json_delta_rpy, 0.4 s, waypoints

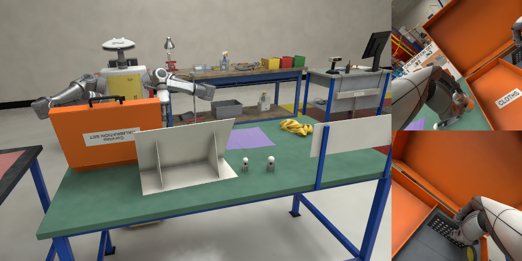R 659 -101 89, 0 -6 -100, 100 0 0, 6, tips 16 38 135, 25 60 136, 6 61 136, -11 43 71. L 582 202 180, 0 0 -100, -100 0 0, 23, tips 15 -28 134, 27 -69 136, 7 -67 135, -11 -46 60. Base. Camera 1903 123 630, -91 18 -38, 21 98 -5

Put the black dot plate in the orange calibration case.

{"right": {"position": {"x": 0.2, "y": -1.2, "z": -1.4}, "rotation": {"roll": 1.5, "pitch": 0.2, "yaw": 0.0}, "grip": 0.00, "thumb": {"thumb_x": 2.1, "thumb_y": 8.8, "thumb_z": -2.5}, "index": {"index_x": -0.8, "index_y": -4.3, "index_z": -1.5}, "middle": {"middle_x": -0.2, "middle_y": -4.6, "middle_z": -2.2}, "ring": {"ring_x": 0.0, "ring_y": -0.5, "ring_z": -0.4}}, "left": {"position": {"x": -0.1, "y": -0.1, "z": 0.7}, "grip": 0.08, "thumb": {"thumb_x": -1.0, "thumb_y": -19.9, "thumb_z": -5.1}, "index": {"index_x": -2.9, "index_y": 15.1, "index_z": -5.2}, "middle": {"middle_x": -1.0, "middle_y": 5.0, "middle_z": -2.0}, "ring": {"ring_x": 0.0, "ring_y": 0.9, "ring_z": 0.6}}, "base": {"forward": 0.1, "left": -0.2, "turn_left": 0.0}}
